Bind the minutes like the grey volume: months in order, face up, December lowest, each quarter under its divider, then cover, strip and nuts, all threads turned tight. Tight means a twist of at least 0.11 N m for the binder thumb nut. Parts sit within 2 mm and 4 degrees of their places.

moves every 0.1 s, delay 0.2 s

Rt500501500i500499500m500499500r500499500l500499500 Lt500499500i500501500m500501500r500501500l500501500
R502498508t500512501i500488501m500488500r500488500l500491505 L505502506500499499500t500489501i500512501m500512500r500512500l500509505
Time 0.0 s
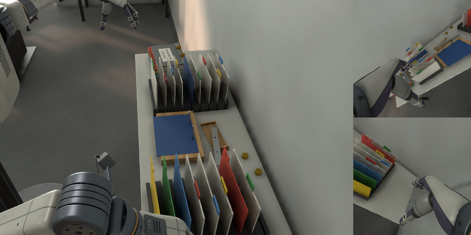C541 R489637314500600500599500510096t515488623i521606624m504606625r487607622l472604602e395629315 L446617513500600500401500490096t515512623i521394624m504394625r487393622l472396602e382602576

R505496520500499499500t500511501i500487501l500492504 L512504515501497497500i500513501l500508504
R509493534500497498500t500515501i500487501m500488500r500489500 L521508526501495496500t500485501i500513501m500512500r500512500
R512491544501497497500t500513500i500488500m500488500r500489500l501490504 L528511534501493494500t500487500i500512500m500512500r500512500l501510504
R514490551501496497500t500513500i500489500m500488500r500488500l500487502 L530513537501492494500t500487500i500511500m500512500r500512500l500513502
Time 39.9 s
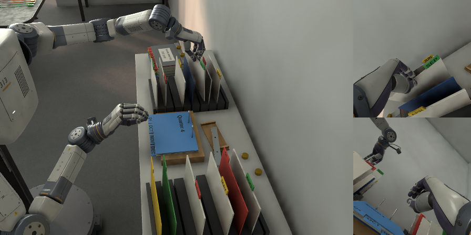C541 R472664446595529513526405517004t515539623i521558625m504560625r487560622l472562609e397693357 L518649519523597503403523490000t516460624i521447626m504448625r488450621l473451609e420640558

R539471469499501517500t499490503m500502501e533466483 L488457464505508485500
R539476465499502517500m500502502e529463479 L484465461506508484500
R540480461499502518500e525461476 L479478458506506482500
R539484460498501518500e520461476 L476492457504504480500
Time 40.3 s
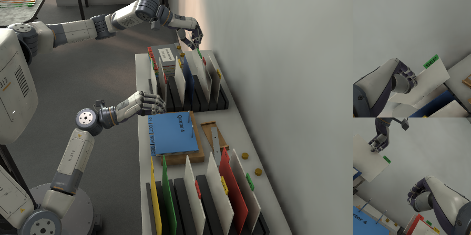C541 R485652436588547511545412519004t516539623i521558625m504559625r487560622l472562609e407684353 L514633508539592506408539500000t516460624i521447626m503448624r487450621l473452609e422637558

R540488459498501517500e516461476 L474505457503502480500
R540490459499502517500 L472512457503501480500
R541492458499502518500 L472517457504501480500t503463479i498524488r501504498
R542494459499501518500 L472519458504501480500
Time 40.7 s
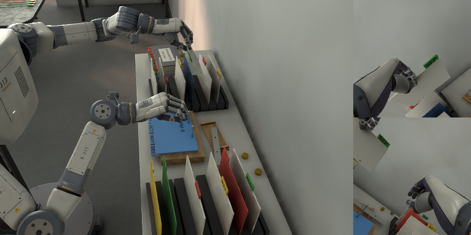C541 R501646420574567509565426519010t515535624i521559626m504559625r487560622l472562609e415668343 L505627491562578509422562509000t516460624i521447626m503448624r487450621l473452609e422641556

R543497461499501518500 L473521459503501480500e503531482
R544500462499502519500 L474525460503501479500e501533480
R545503463498502519500 L476531462503501479500e498536478
R546506464498502519500 L478536465503500480500e495538478
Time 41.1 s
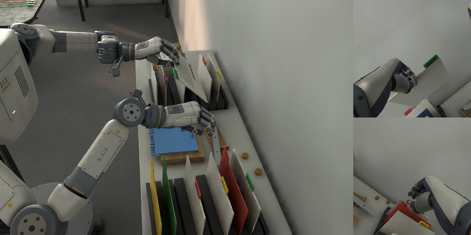C541 R517644403555583506581445518010t515534624i521559626m504559625r487560622l472562609e420654339 L494634474581557510442580513000t516460624i521446626m503448624r488450621l473452609e423653550

R544509467498501518500 L480539469503500481500
R541511470499501517500 L482540473503501482500
R534514475499501514500 L485538477503501484500
R521517484499501509500 L488530482502501487500e494518486
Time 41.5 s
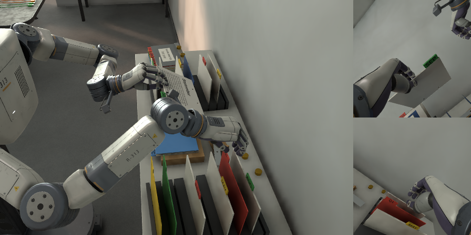C541 R534646387531595504593468517010t515534624i521559626m504559625r487560622l472562609e429641345 L485647460594532511466593516000t516460624i521446626m503448625r488450621l473452609e421668541

R511518492499501504500 L491521487501500491500
L496510493501500495500t502464479i498525487
R501504500499500500500 L499503498
hold
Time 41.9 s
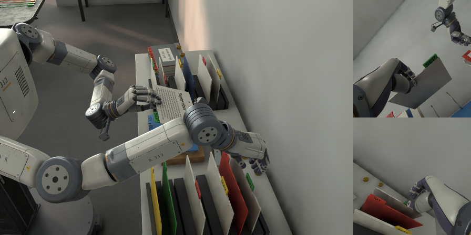C541 R543653380517598504597482516010t515534624i521559626m504559625r487560622l472562609e435634354 L480659452598514511484597518000t516459624i521446626m503448625r488450621l473452609e418676535

hold
hold
L498511501500502494500
L496523501500503488500
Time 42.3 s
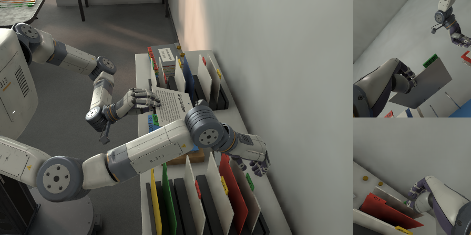C541 R543654380517598503597483516010t515534624i521559626m504559625r487560622l472562609e435634355 L480660452599513511485597519000t516459624i521446626m503448625r488450621l473452609e418677535

L495530502500504485500
L495527501499504486500
L497518500500503491500t501464480
R500502500 L498510500500501496500
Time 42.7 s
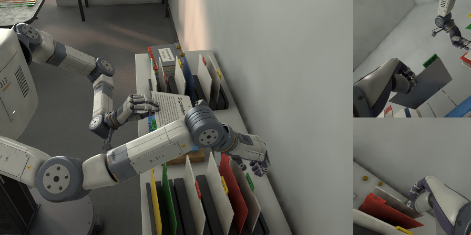C541 R543654380517598503597483516010t515534624i521559626m504559625r487560622l472562609e435634355 L478667452600500508498598519000t516459624i521446626m503448625r488450621l473452609e415679535

R499510501 L500506500
R499520501 L500507500e501500498
R500525500 L500507500e501499499
R500524500 L500507501
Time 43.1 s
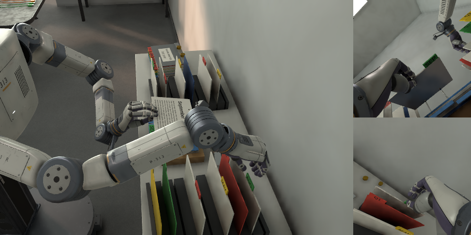C541 R543655380517598503597483516010t515534624i521559626m504559625r487560622l472562609e435635355 L477672452600492505507598518000t516459624i521446626m503448625r488450621l473452609e414681534

R500521500 L500507500500500501500
R500516500t500504501i500494500m500495500r500495500l500495500 L500507499
R500509500 L500507499500500501500
Rt500505500i500494500m500494500r500495500l500494500 L500507500500500501500
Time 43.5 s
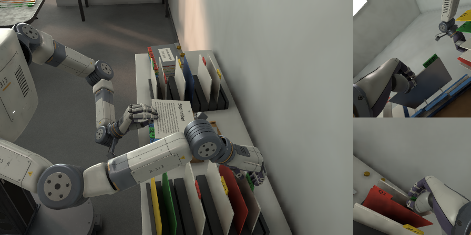C541 R543665380517598503597483516010t515534624i521559626m504559626r487560622l472562609e433641354 L478675452600493505506598518000t516459624i521446626m503448625r488450621l473452609e414681533

Rt500506500i500495500m500495500r500495500l500494500 L500504501t500464480
R499499500t501510497i500495498m500498499r500493500l500493500
R499500500t503525489i499488494m501495496l501497499
Rt505538478i498482490m501492494r501494497l501497499
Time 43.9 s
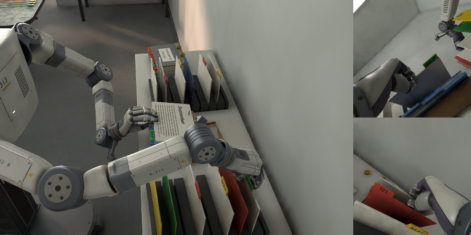C541 R543667380517598503597483516002t515537625i521554626m504554626r487554622l472556610e433641354 L478677452600494505505598518000t516459624i521446626m503448625r488450621l473452609e413682533

Rt506541476i498481490m501491495r502493497l502497499
Rr502492496l501497499 L500503500500500501500
Rt505539478r501493497 L500507500499500502500
L500511500499500503500t499481492i499514495m501503499r500502499
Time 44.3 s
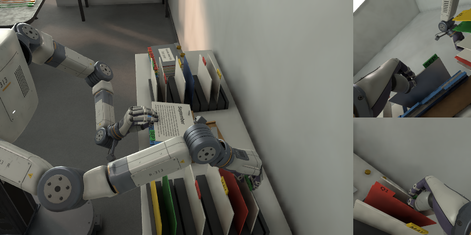C541 R542667380517599503597483517000t515539624i522552625m505552624r487552623l472554610e433641354 L478677452600494505505598518000t515459624i521446626m503448625r488450621l473452609e413682533

L500511500499500504500t500501500i500501500m500501500r500500501
L501509500500500503500t500502500i500498500m500498500r500498500l500498500
Lt500504500i500494500m499496499r500495500l499496500
Rr502492496l502497499 L500502500t499505500i500489500m500492500r500492499l499487500
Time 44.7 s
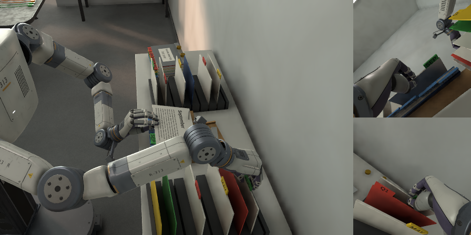C541 R542667380517599503597483517000t515539624i522552625m505552625r487552623l472554610e433641354 L478682452600499505500599517000t516462624i522446627m503447625r487449622l473452609e412683532

Lt499506500i500493499r500491500l499488501
R500494500 L495502500t499506500i499498499l500491500
R500485500 L489503499l501495500
R499473502500501499500 L478504497i500502500m501500500
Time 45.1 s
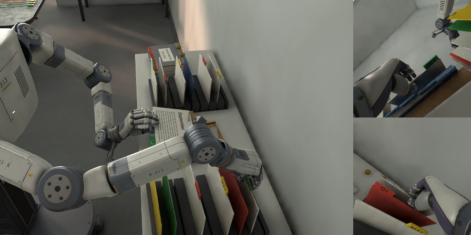C541 R542667380517599503597483517000t515539624i522552625m505552625r487552622l473554609e433641354 L478683452600499505500598517014t515468624i521437626m503440625r487441621l472440609e412683532

R497461504500500498500 L467501495l500499500e492506502
R493454511500498494500 L465489496499499503500t500499500e492504505
R487452519500495490500 L474471499498498510500t500497500e495499509
R481455527499492487500i497478489m500493497r501496498l499500500 L490455505496498515500t501496499i500502499r500501500l500501500e500493511
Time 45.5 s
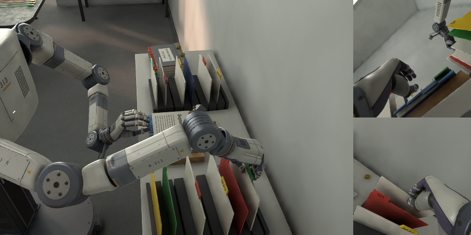C541 R542653382520598503596479518000t516540624i522553625m505552624r488550621l474552609e434636353 L466682451600500505499599517016t515471624i521439626m504439625r487439621l473437609e409686533

R478457530500491485500 L507447511496498517500t501487497i499507498m500503499e508486512
R477460532500490484500 L517447517496498518500t500495499i500503499m500501500e513481512
R475464533500491483500 L521451523496497518500t501488496i500506498m500503499e514478513
R470472535500493483500 L521457529496497519500t500505501i500497501m500499500e513476516
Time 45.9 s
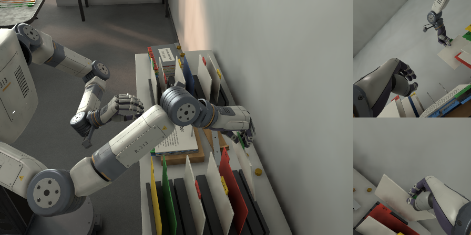C541 R535637392537593505589464528000t516540624i522553625m505552625r488550621l473551609e432637348 L466666454598521508479597513006t516463623i521443624m504441625r487440621l473438609e409683537

R464484537501495482500 L519465535495497519500t500497499i500501500m500501499e509474520
R460497538502497481500 L517473539495497520500t501491497i500504499m500503499e505472524
R457506539502499481500 L517478542495497520500t501485495i500508497m500504499e501470528
R456512538503500481500 L515482544496497520500t501489496e497468531
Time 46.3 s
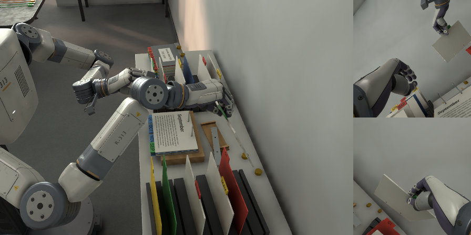C541 R522627408561579509572441535000t516540624i522553625m505552625r488550621l473552609e427645343 L475650468587549510450587505000t516459622i521445624m504442624r487440621l473438609e415670545

R456515537503500481500 L513486545496497520500t499511504i500495502m500497502
R457517537503501481500 L510490543495497520500
R457519537503501481500e481549521 L507493542495497520500
R460523536503501481500e477550524 L503496540495497520500
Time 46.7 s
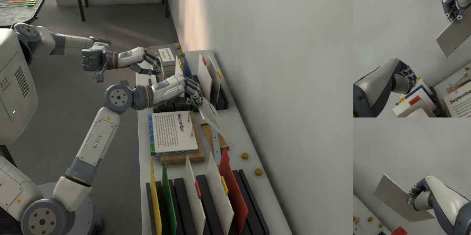C541 R507631422577563510557425533000t516540624i522553626m505552625r488550621l473552609e422658344 L480645484572569510431572500000t515458622i521444625m504443625r487440621l473438609e414661554

R463526534503501481500e471551527 L499499538495497520500
R467530532503501482500e465551529 L496503536496498520500
R470534530503501482500e459548529 L493506535496498520500
R474538528503501482500e456543528 L491508534495497520500
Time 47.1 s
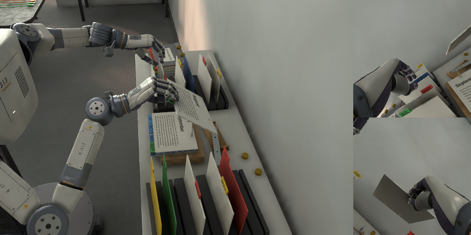C541 R492639437591540511536411529000t516540624i522554626m505552625r488550621l473552609e413678354 L480644499550586507414550493010t515466624i521441626m504441626r487440621l473438609e408651564

R476540526502502483500e458535525 L489511533495497520500
R480537523501501485500e469523519 L491515526496498516500
R485528518501501488500 L494519517498499511500
R491516511501500492500 L498516507499499505500
